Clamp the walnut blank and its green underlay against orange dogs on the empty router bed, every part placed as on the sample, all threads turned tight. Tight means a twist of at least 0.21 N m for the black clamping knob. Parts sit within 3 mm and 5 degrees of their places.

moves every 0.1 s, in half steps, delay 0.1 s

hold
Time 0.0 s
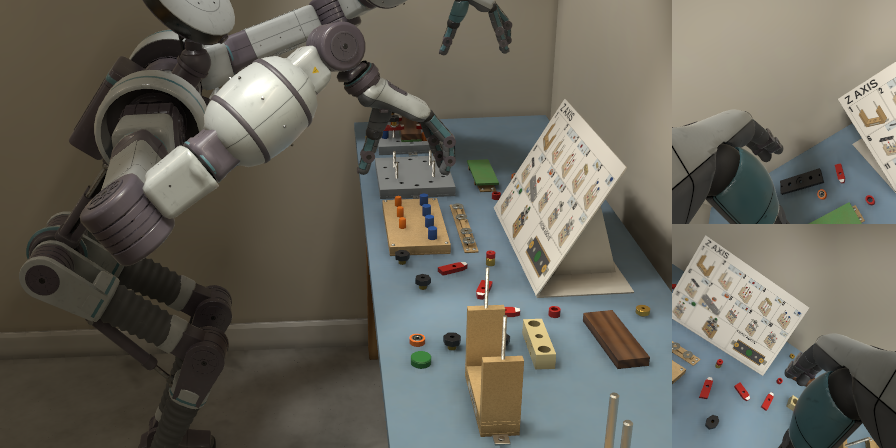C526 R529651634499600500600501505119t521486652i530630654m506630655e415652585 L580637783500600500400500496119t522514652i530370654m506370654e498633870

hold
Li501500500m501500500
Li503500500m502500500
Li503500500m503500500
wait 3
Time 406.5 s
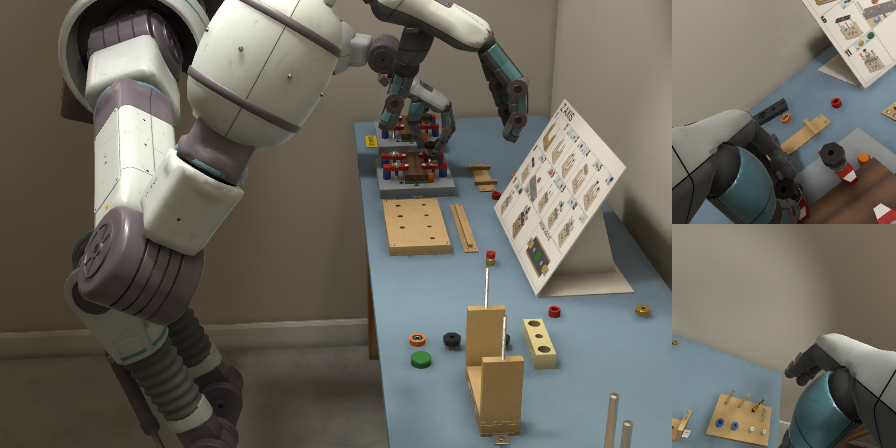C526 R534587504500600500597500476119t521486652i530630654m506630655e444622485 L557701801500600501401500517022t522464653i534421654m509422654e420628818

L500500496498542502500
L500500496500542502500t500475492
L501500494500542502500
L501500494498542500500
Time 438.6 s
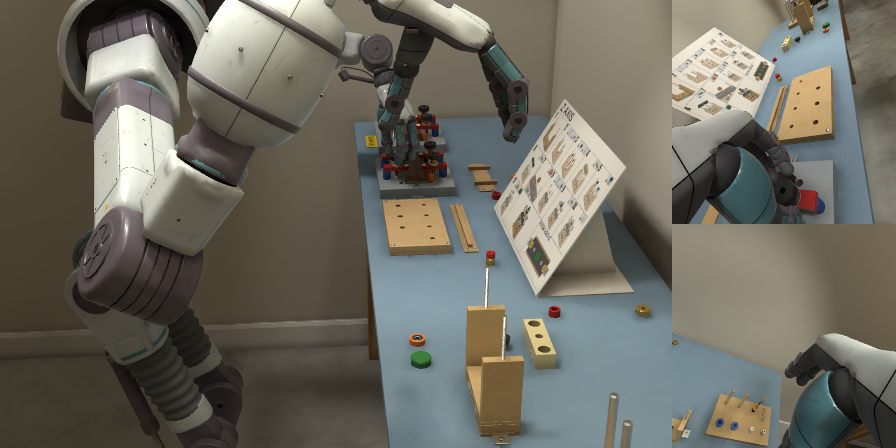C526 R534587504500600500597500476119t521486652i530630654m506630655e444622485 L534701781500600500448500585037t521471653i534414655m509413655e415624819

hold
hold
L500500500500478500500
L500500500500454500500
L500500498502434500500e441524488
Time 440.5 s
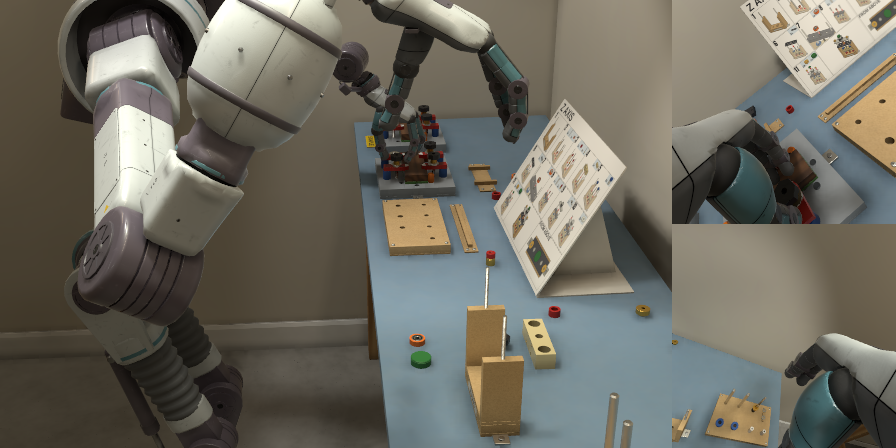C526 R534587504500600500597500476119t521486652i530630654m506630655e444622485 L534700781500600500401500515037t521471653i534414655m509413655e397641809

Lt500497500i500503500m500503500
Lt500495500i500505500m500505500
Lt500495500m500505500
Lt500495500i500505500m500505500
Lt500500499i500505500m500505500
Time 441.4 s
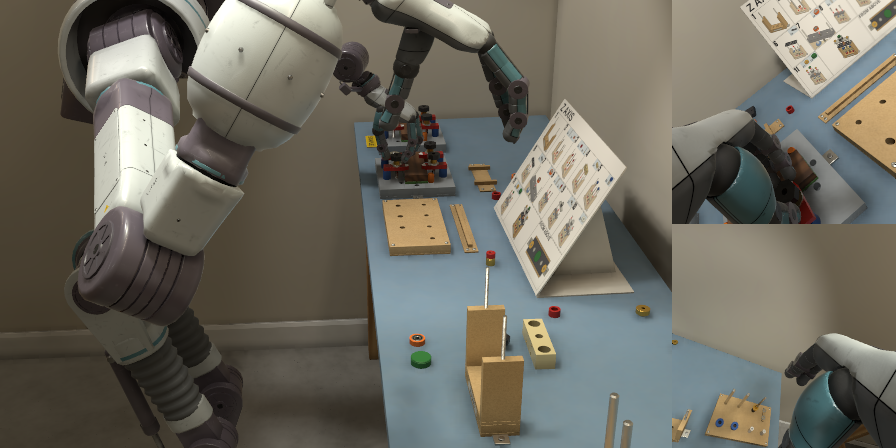C526 R534587504500600500597500476119t521486652i530630654m506630655e444622485 L535701781500600500401500515025t521466653i534421654m509421654e397641809

Lt503473492i498512497m499511496
Lm499511495
Li498512496
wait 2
L500500498500510500500
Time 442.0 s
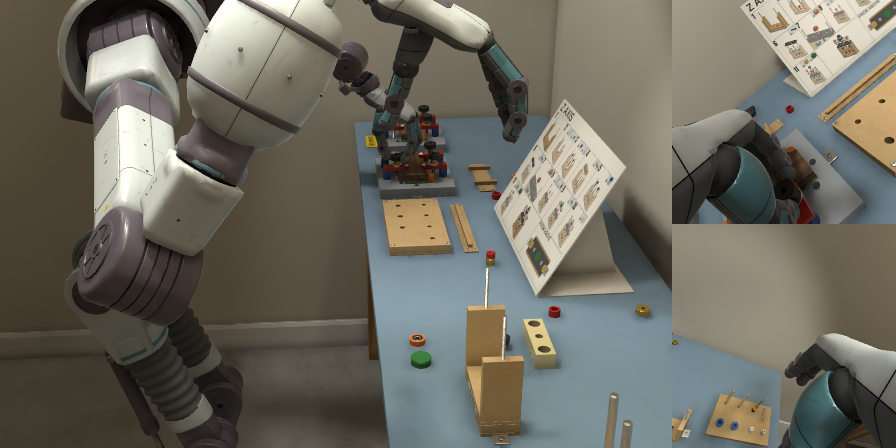C526 R534587504500600500597500476119t521486652i530630654m506630655e444622485 L534701781500600500401500515022t521464653i534422654m509422654e397641809

L500500498500520500500
L500500500500532500500
L500500500500538500500
L500498498500542500500
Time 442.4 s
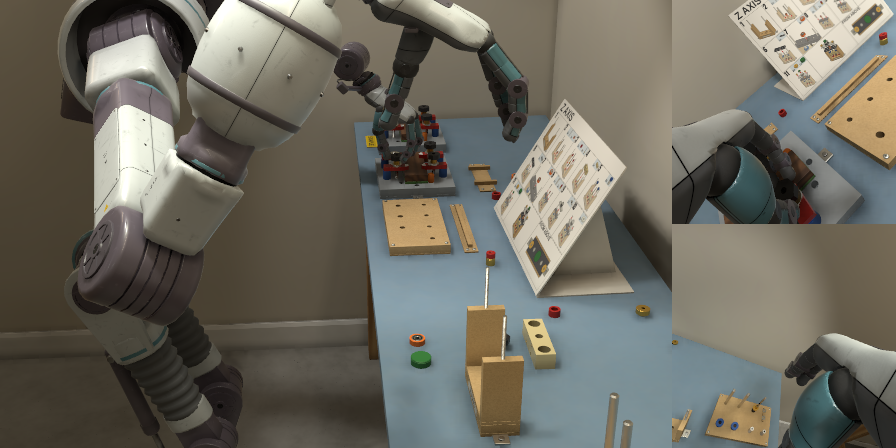C526 R534587504500600500597500476119t521486652i530630654m506630655e444622485 L534701781500600500405500532022t522464653i534421654m508422654e400635813

L500498500498542500500
L500500500498542500500
L500498500500542502500
L500498500500542502500
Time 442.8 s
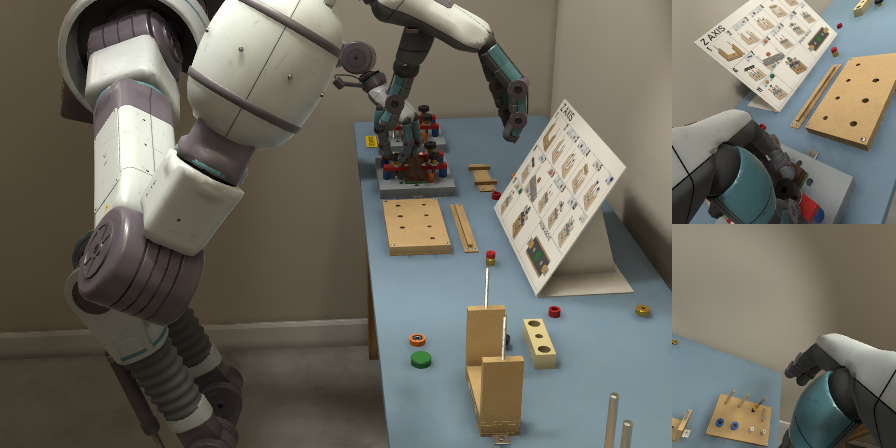C526 R534587504500600500597500476119t521486652i530630654m506630655e444622485 L534701781501600500419500558022t522464653i534421654m508422654e406630816

L500498500498542500500
L498498498498542500500t500475492m500510496
L498498498500542500500
L498498500500542502500
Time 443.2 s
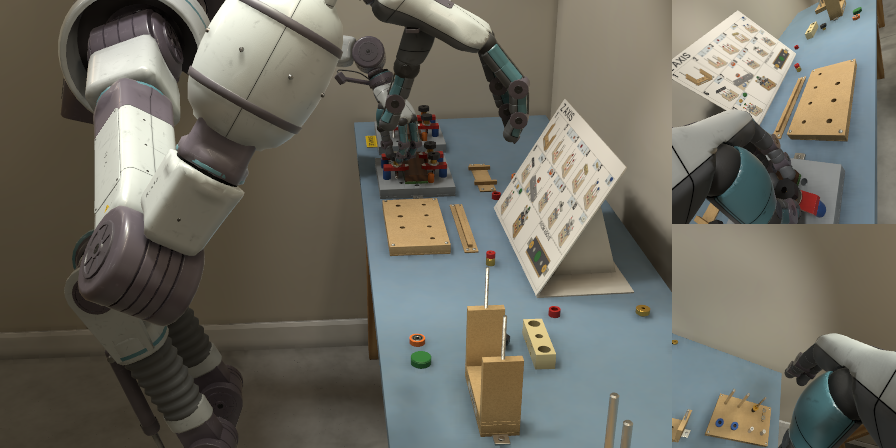C526 R534587504500600500597500476119t521486652i530630654m506630655e444622485 L534701781500600500439500580022t523464653i534421654m508422654e412629817

L498498498500542502500
L498500498500542500500
L498500498500542500500
L498498500500542502500
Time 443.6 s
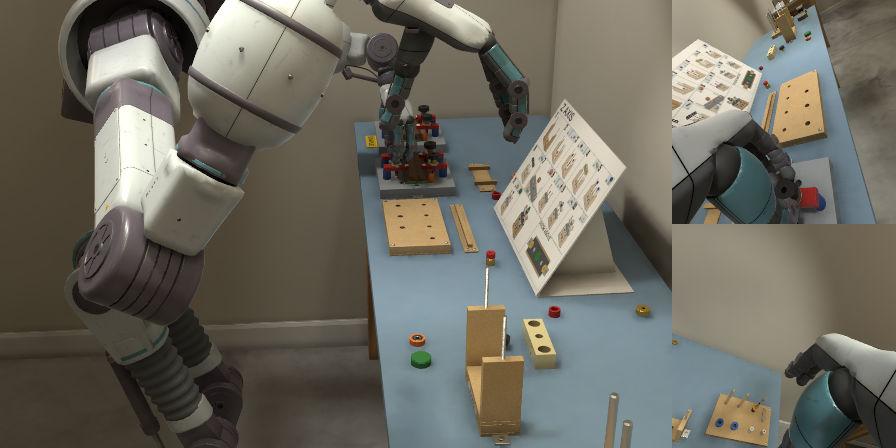C526 R535587504500600500597500476119t521486652i530630654m506630655e444622485 L534701781501600500466500594022t523464653i534421654m508422654e420631817

L498498500500542502500
L498498498500542502500
L498498498500542502500t499476492
L498498498500532502500
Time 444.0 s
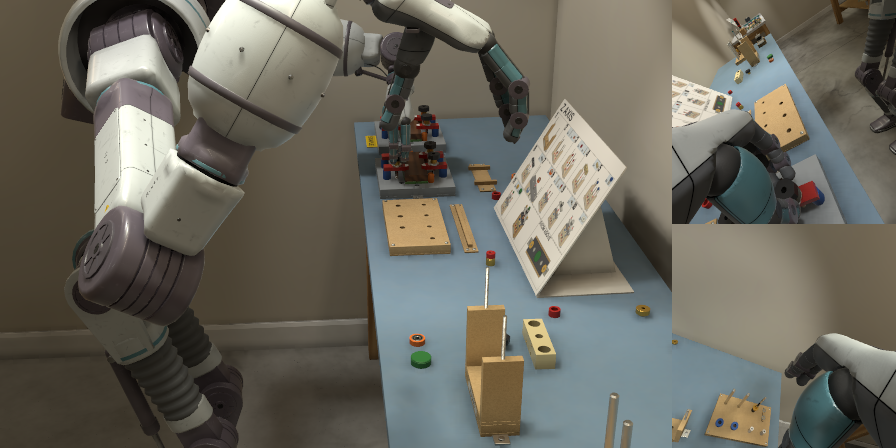C526 R535587504500600500597500476119t521486652i530630654m506630655e444622485 L535701782500600500494500600022t523463653i533421654m508422654e429635815

L496498500500522500500
L496498500500516500500
L496498500502514500500t497476492
L496498500502514502500
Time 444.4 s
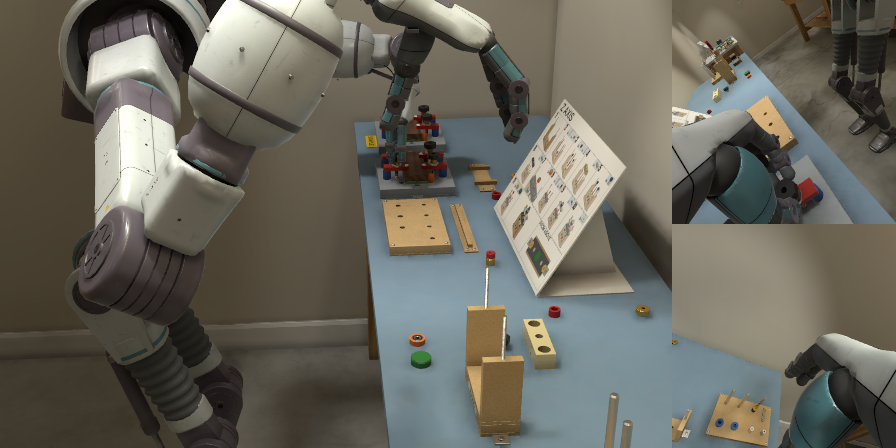C526 R534587504500600500597500476119t521486652i530630654m506630655e444622485 L535701782501600499510501599021t524463653i533421654m508423654e432637814

L496498500500514502500
L498500500500498500500
Lt496476492
L498498500
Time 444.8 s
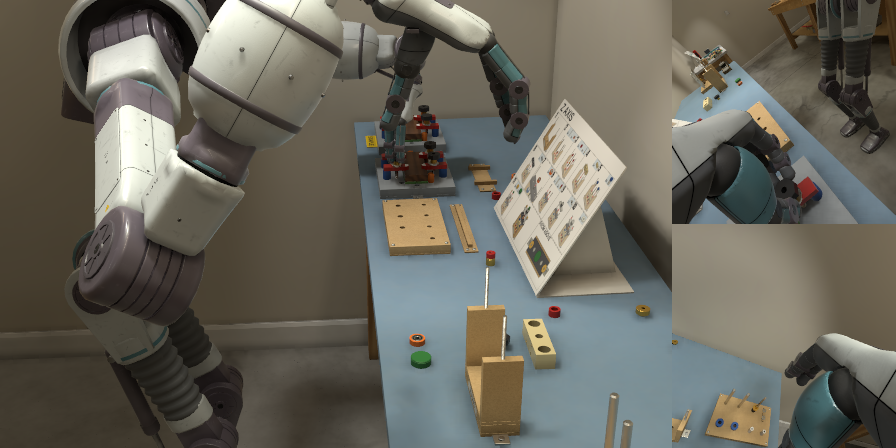C526 R535587504500600500597500476119t521486652i530630654m506630655e444622485 L535701782500600500513500599021t523463653i534421654m508423654e433637813

hold
hold
L498498500500514500500
L498498500500526500500t495476492
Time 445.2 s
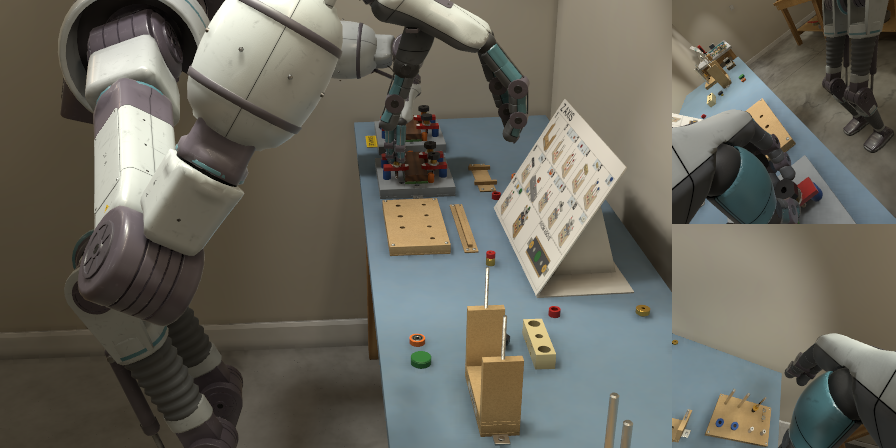C526 R534587504500600500597500476119t521486652i530630654m506630655e444622485 L534701782500600500513500599021t523463653i534421654m508422654e433638813

L498498500500540500500
L498498500500548500500
L498500500502552500500
L498498500502548500500e543498492
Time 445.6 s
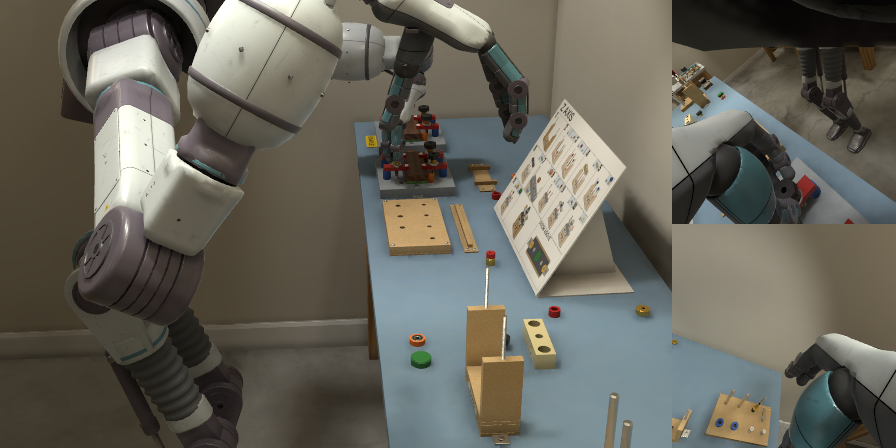C526 R535587504500600500597500476119t521486652i530630654m506630655e444622485 L535701782501600499540500592021t523463653i533421654m508423654e441640811

L498498502502532502500
hold
hold
L496498502500502500500
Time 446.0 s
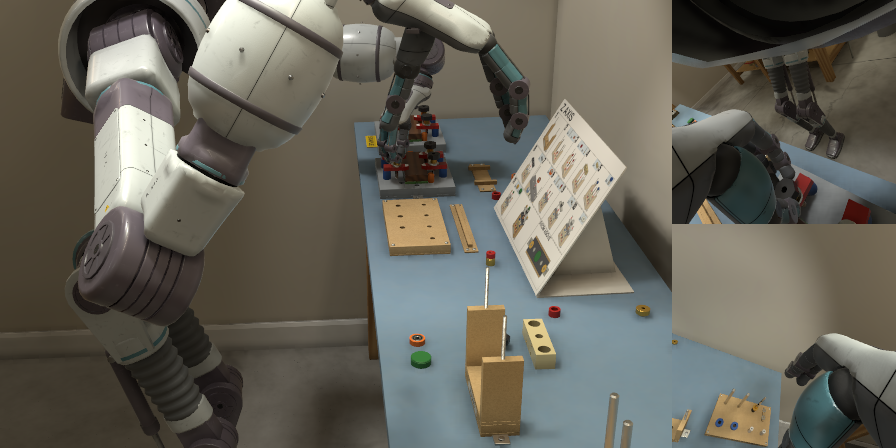C526 R535587504500600500597500476119t521486652i530630654m506630655e444622485 L535701781500600500556500583021t523463653i533420654m508423654e444640810

L498500500500500500500t494477492m501508497
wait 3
Lt496480494i499511497m500507497
Lt497492498i500505499m500503499
L496498502500504500500t500501500i499500500m500499500e501486506
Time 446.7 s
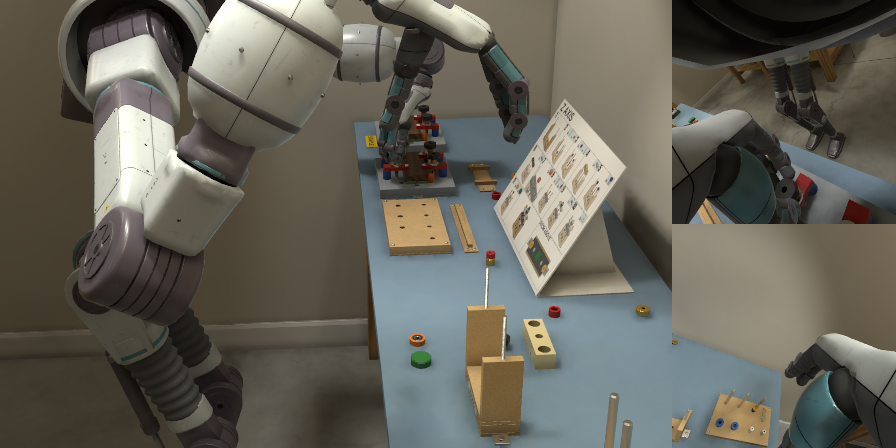C526 R534587504500600500597500476119t521486652i530630654m506630655e444622485 L535701781501600500555500584022t523464653i534420654m509423654e444640810

Li500499500e501484508
Lt499500500i500499500m500499500
Lt499500500i500499500
Lt499501500i500497500m500498500
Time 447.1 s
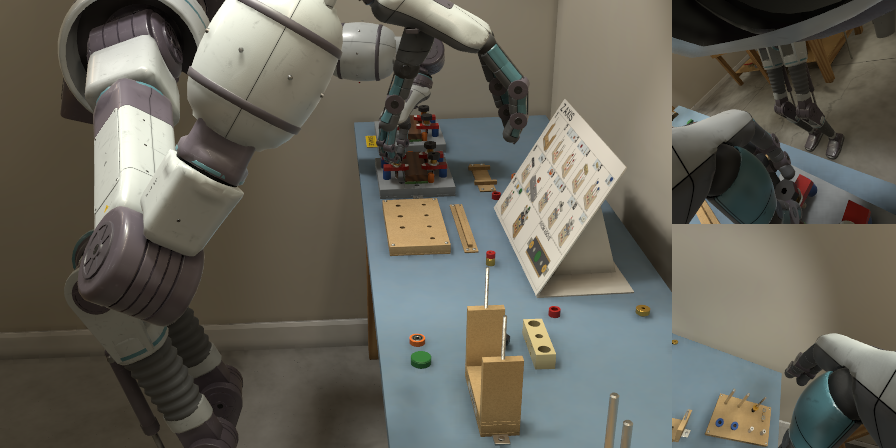C526 R534587504500600500597500476119t521486652i530630654m506630655e444622485 L534701781501600500556500583026t523466653i534419655m508421654e445638811

Lt499505500i500494500m500492500
Lt498508499i500493500m501489500
Lt499506500i500496500
Lt499502500i500498500m500497500
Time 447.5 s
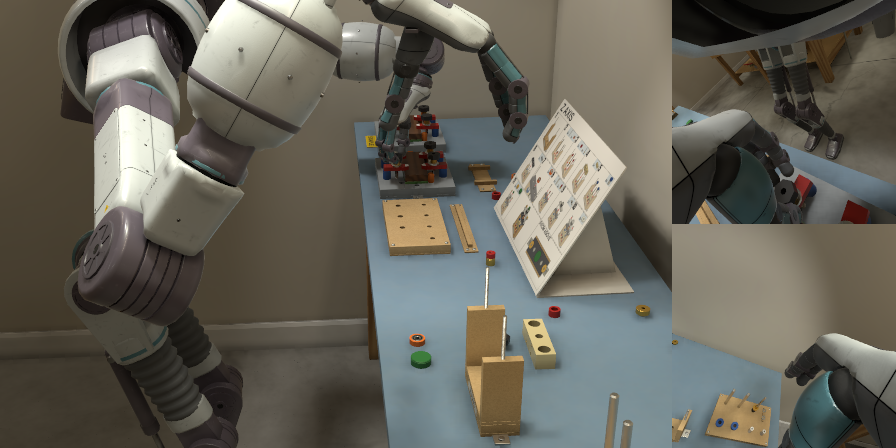C526 R534587504500600500597500476119t521486652i530630654m506630655e444622485 L534701782501600500556500583040t522472653i534412655m509412654e444638811

hold
Lm500501500
hold
Le502488504
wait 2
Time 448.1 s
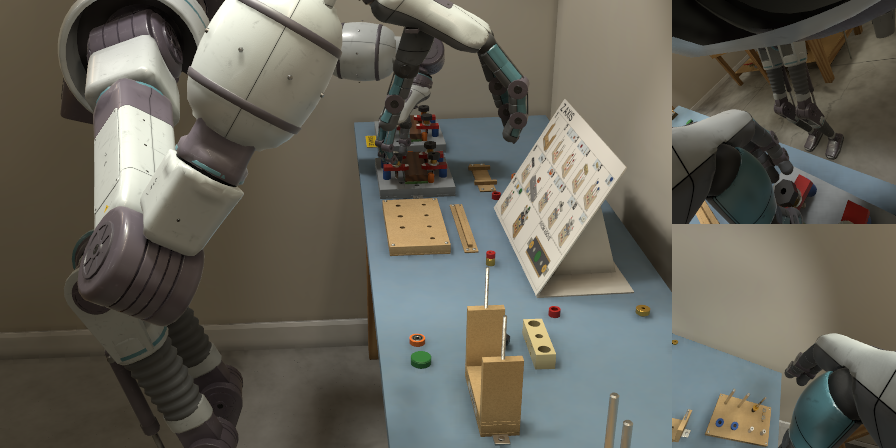C526 R534587504500600500597500476119t521486652i530630654m506630655e444622485 L534701782500600500556500583042t521473653i534411655m509411654e445636812

hold
hold
L502482498
L503466494500498500500
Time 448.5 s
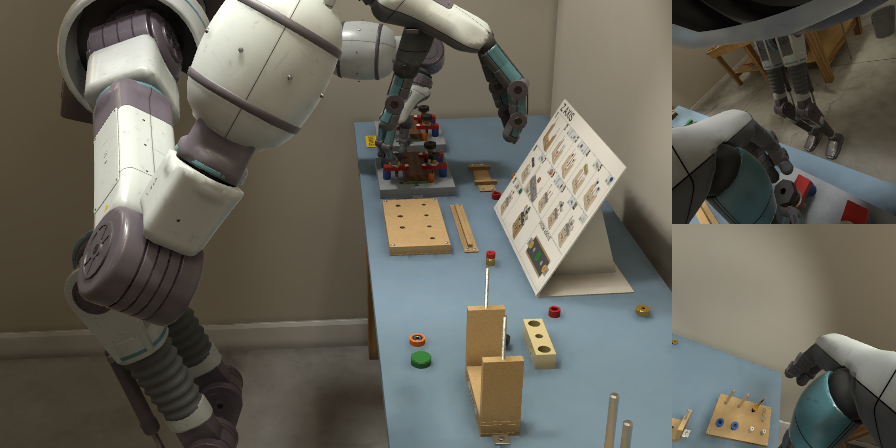C526 R534587504500600500597500476119t521486652i530630654m506630655e444622485 L534701782500600500556500583042t521473653i534411655m509411654e445636812

L508460477500490500500
L513470453500480500500
L521482426500470500500
L529492404500462500500
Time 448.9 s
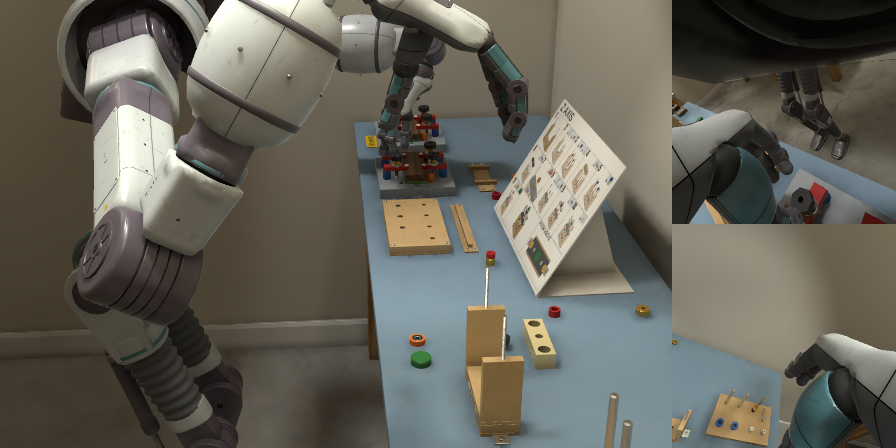C526 R534587504500600500597500476119t521486652i530630654m506630655e444622485 L536693775500600500548500588042t521473653i534411655m509411654e445636812

L532504393500456500500e508528485
L535514391500454500500e506530484
L532524399498456498500
L527532408498462498500
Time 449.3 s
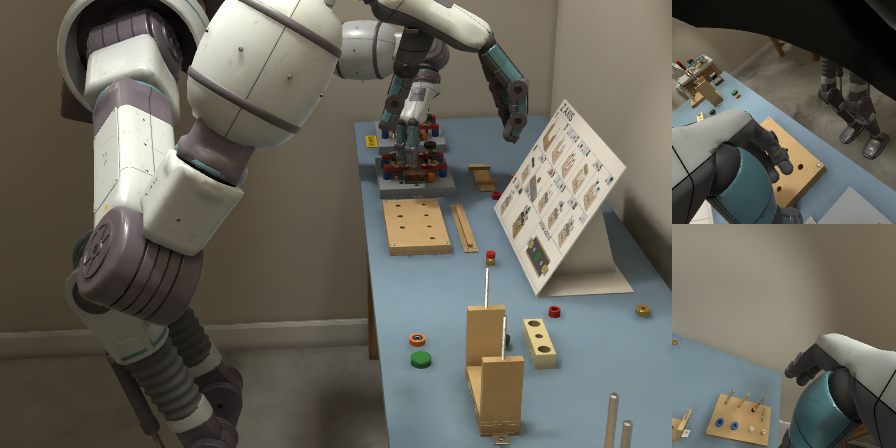C526 R534587504500600500597500476119t521486652i530630654m506630655e444622485 L543695754499600501519499598042t521473653i534411655m509411654e447643808

L521530430498472498500
L513526453498480498500
L506518476
hold
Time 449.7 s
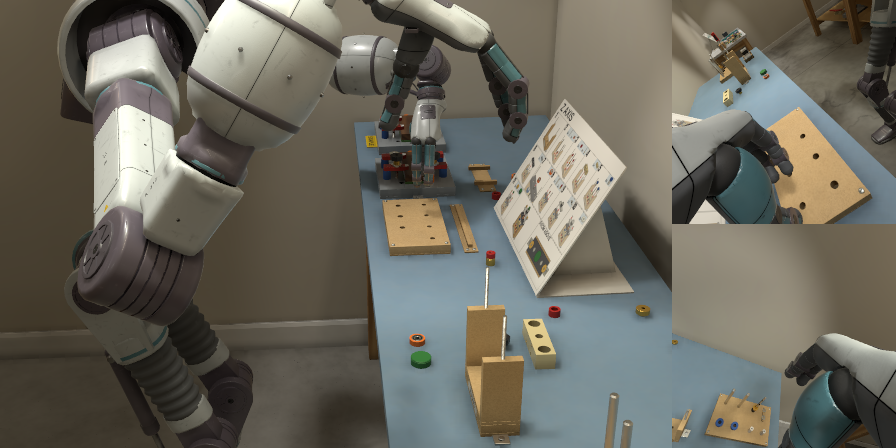C526 R534587504500600500597500476119t521486652i530630654m506630655e444622485 L547700741500600501501499600042t521473653i534411655m509411654e448648805

hold
hold
hold
B500497498
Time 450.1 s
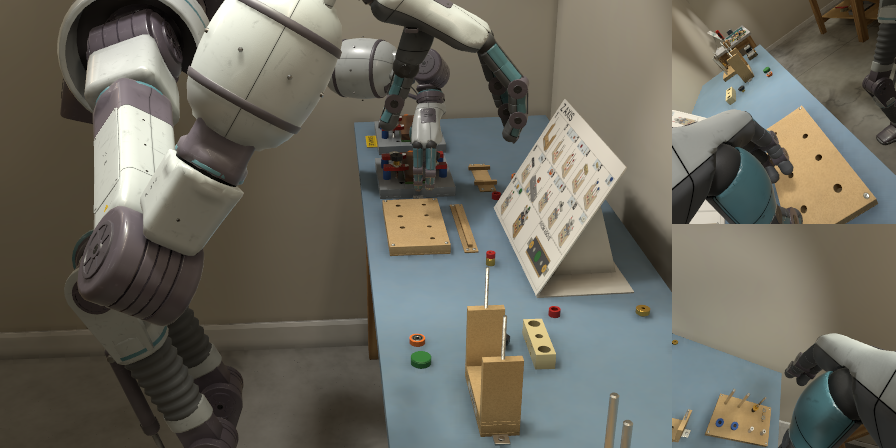C526 R534587504500600500597500476119t521486652i530630654m506630655e444622485 L547701740500600500500500600042t521473653i534411655m509411654e448648805

B501493494
B502487489
B503482485
B504476482
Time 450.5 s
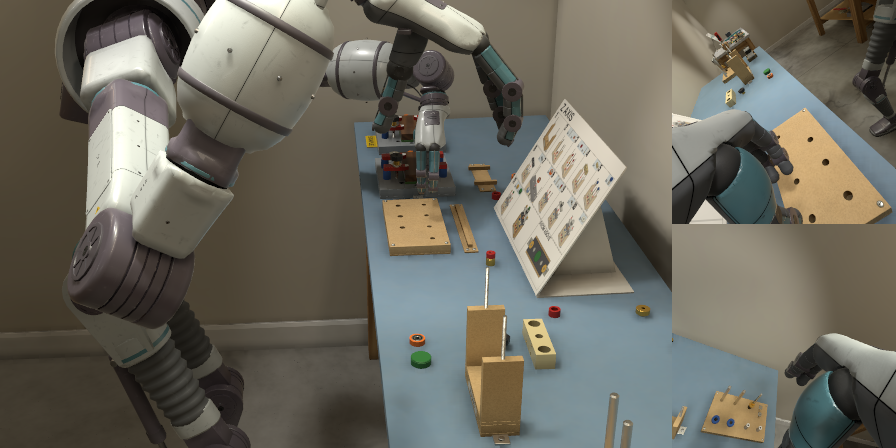C526 R531587497500600500596500474119t521486652i530630654m506630655e440622480 L550701733500600500503500600042t521473653i534411655m509411654e452648799

B504472478
B504469475
B505466472
B505464471
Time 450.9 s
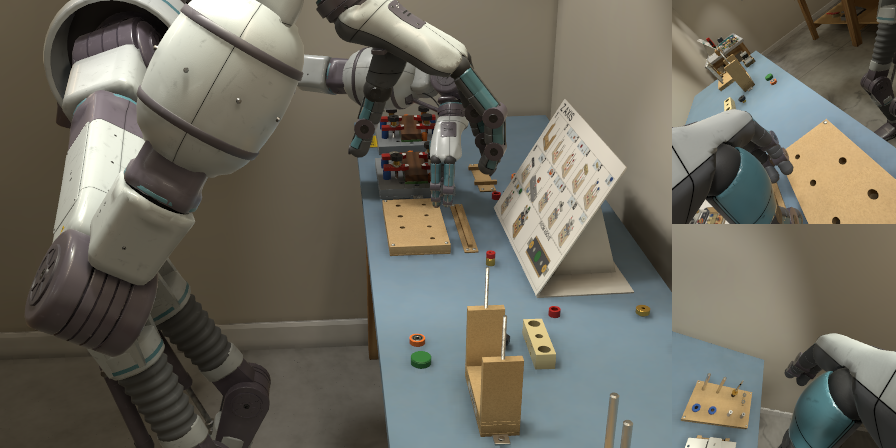C526 R522587476500600500594500467119t521486652i530630654m506630655e430622466 L557701710500600500510500599042t521473653i534411655m509411654e465648784

B505462469
B505461469
B505461468
B505462469
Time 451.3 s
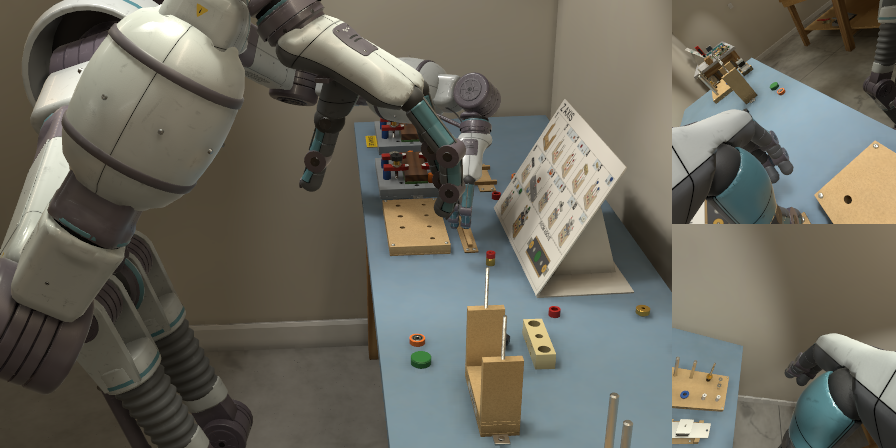C526 R508587451500600500591500459119t521486652i530630654m506630655e416622449 L564701681500600500519500598042t521473653i534411655m509411654e478648763

B505464470
B505466473
B504469476
B504473479
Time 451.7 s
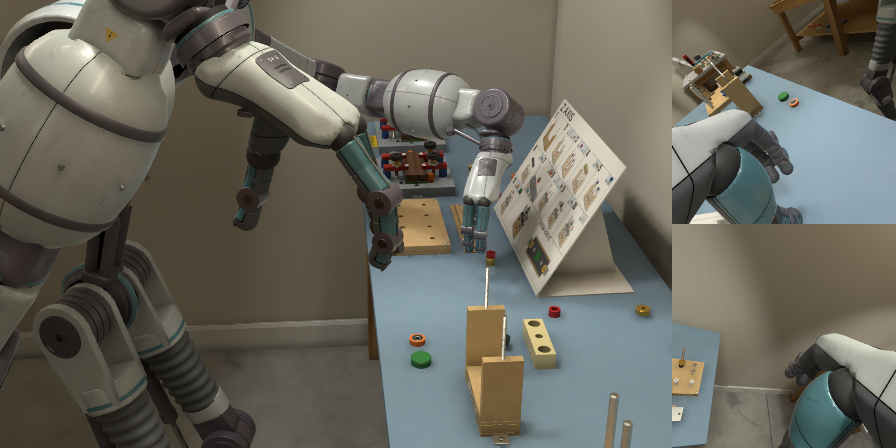C526 R494587429500600500588500452119t521486652i530630654m506630655e402622435 L568701654500600500527500596042t521473653i534411655m509411654e489648743

B503478481
B503483485
B502488490
B501493495
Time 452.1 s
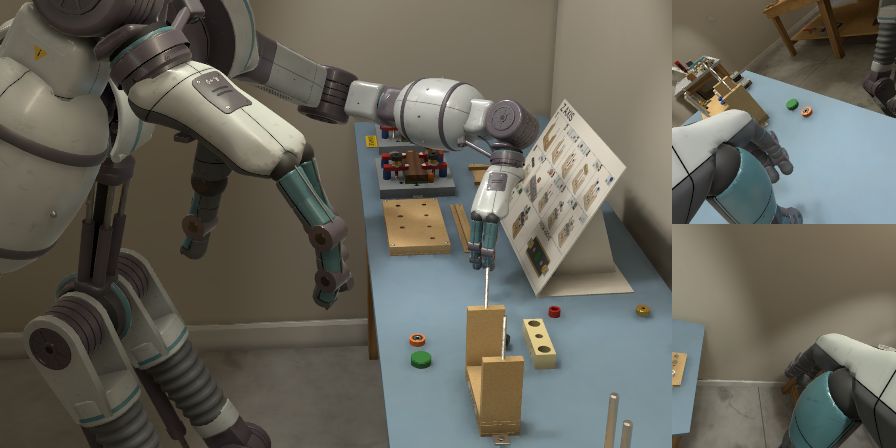C526 R485587418500600501585500448119t521486652i530630654m506630655e394622428 L570701640500600500531500595042t521473653i534411655m509411654e495648732

hold
hold
hold
hold
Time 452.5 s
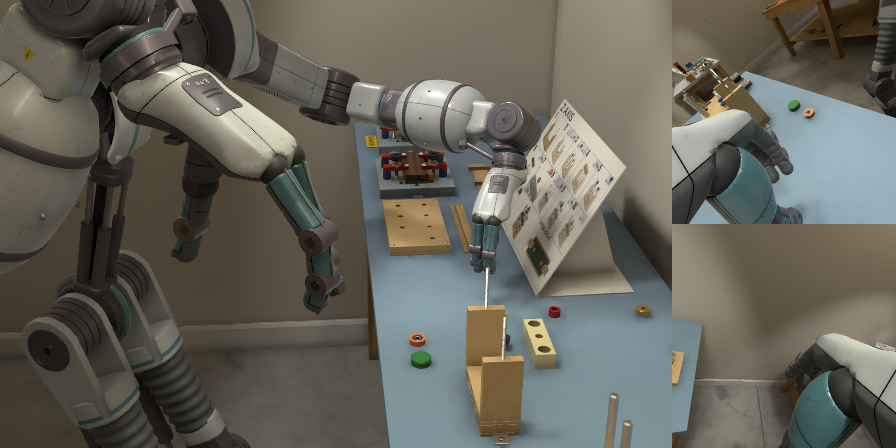C526 R485587418500600500585500448119t521486652i530630654m506630655e393622428 L570701639500600500531500595042t521473653i534411655m509411654e495648731

hold
hold
L500484498t500499500i500501500
L500468496500498500500t500495500i500502500m500502500
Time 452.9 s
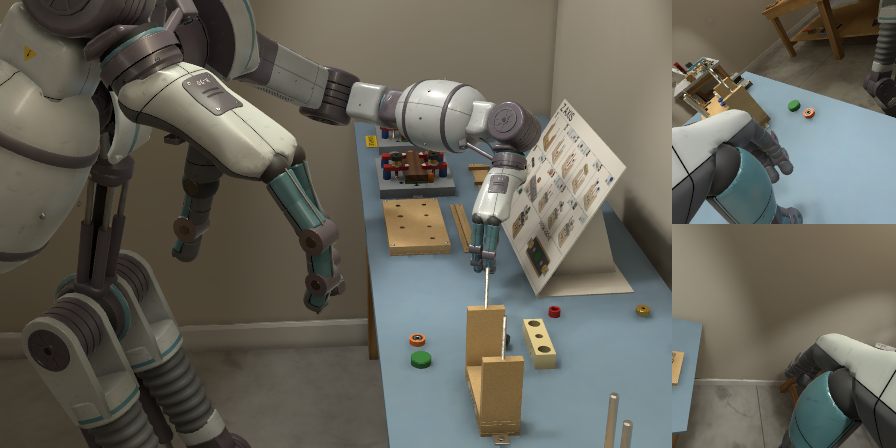C526 R485587418500600500585500448119t521486652i530630654m506630655e393622428 L570700639500600500531500595041t521473653i534411655m509411654e495648731

L501464486500494500500t500499500i500501500m500501500
L499474468500488500500
L500486442500478500500
L500494422500470500500
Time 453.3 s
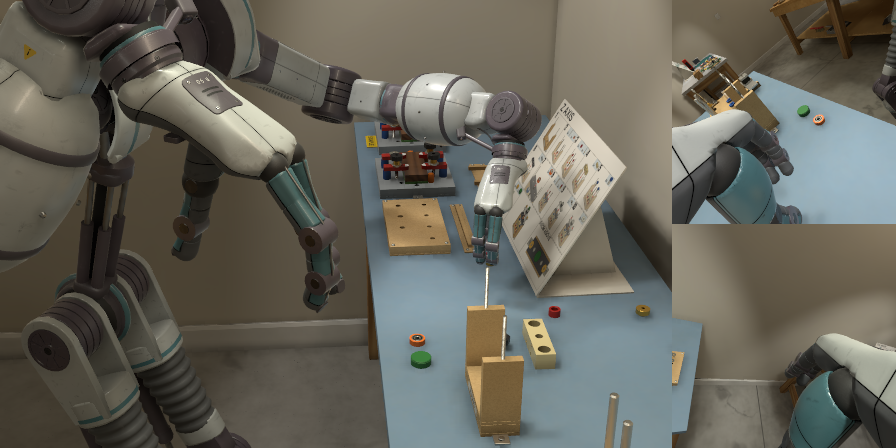C526 R485587418500600500585500447119t521486652i530630654m506630655e393622428 L570694633500600500523500597039t521471653i534413655m509412654e497648730

L499506407500464500500
L500516400500460500500
L500526398498460500500
L500532400498462498500
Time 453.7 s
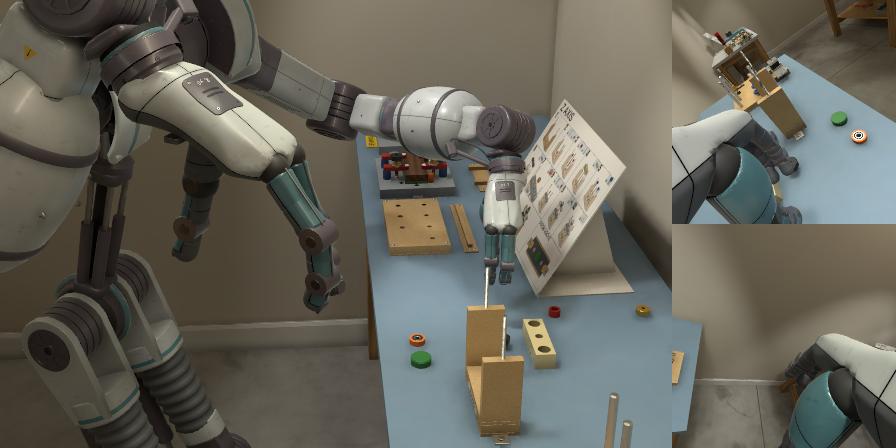C526 R485587418500600500585500447119t521486652i530630654m506630655e393622428 L570697613499600501496499600039t521472653i534413655m509412654e499657721

L499536409498466498500
L498538421500470498500
L497536443500476498500
L500528462498484498500
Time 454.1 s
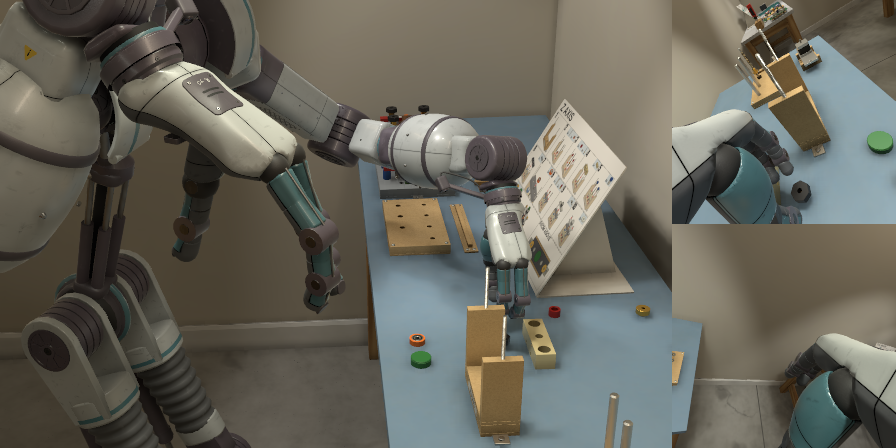C526 R485587418500600500585500447119t521486652i530630654m506630655e393622428 L570704597499600501475499597039t521472653i534413655m509412654e500666711

L500516482
hold
L500502500
hold
hold
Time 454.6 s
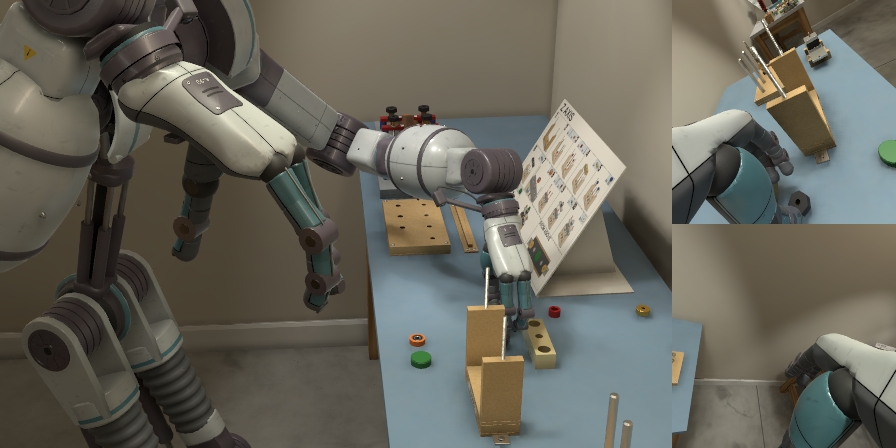C526 R485587418500600500585500447119t521486652i530630654m506630655e393622428 L570706594500600500472500596039t521472653i534413655m509412654e499668710

hold
L500514502
L498528504
L498540504
L500540502
